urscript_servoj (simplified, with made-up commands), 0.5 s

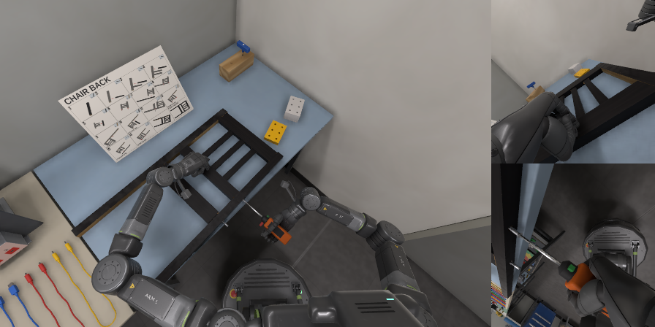R joints 58 25 -68 101 -78 74 -71, 314 83 11, -66 75 -1, 7 4 -100, 0, tips 15 40 120, 20 54 121, 3 44 121, -12 48 120, -28 64 110. L joints 72 67 -71 83 128 -39 -53, 578 316 35, 21 -31 -93, -67 64 -37, 0, tips 21 -44 80, 17 -49 125, 6 -44 75, -10 -41 66, -22 -39 60. Torso joints 198. Base. Camera 182 220 930, 42 -7 -90, -2 -100 7
right: servoj([1.0189, 0.4343, -1.1826, 1.7584, -1.3574, 1.2923, -1.2408])
right: rq_move(255)
right: set_thumb([0.015, 0.040, 0.120])
right: set_index([0.020, 0.054, 0.121])
right: set_middle([0.003, 0.044, 0.121])
right: set_ring([-0.012, 0.048, 0.120])
right: set_little([-0.028, 0.064, 0.110])
left: servoj([1.2600, 1.1634, -1.2475, 1.4522, 2.2267, -0.6857, -0.9242])
left: rq_move(255)
left: set_thumb([0.021, -0.044, 0.080])
left: set_index([0.017, -0.049, 0.125])
left: set_middle([0.006, -0.044, 0.075])
left: set_ring([-0.010, -0.041, 0.066])
left: set_little([-0.022, -0.039, 0.060])
set_torso([0.198])
set_base([0.000, 0.000, 0.0000])

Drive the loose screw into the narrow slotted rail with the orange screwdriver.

right: servoj([1.0293, 0.4169, -1.1797, 1.7297, -1.3418, 1.3055, -1.2493])
right: set_thumb([0.020, 0.070, 0.103])
right: set_index([0.020, 0.039, 0.115])
right: set_middle([0.004, 0.040, 0.119])
right: set_ring([-0.012, 0.047, 0.118])
right: set_little([-0.026, 0.062, 0.109])
left: servoj([1.2383, 1.1463, -1.2706, 1.4425, 2.2151, -0.6898, -0.9327])
left: set_thumb([0.021, -0.044, 0.081])
left: set_index([0.019, -0.036, 0.120])
left: set_little([-0.023, -0.039, 0.061])
set_torso([0.197])
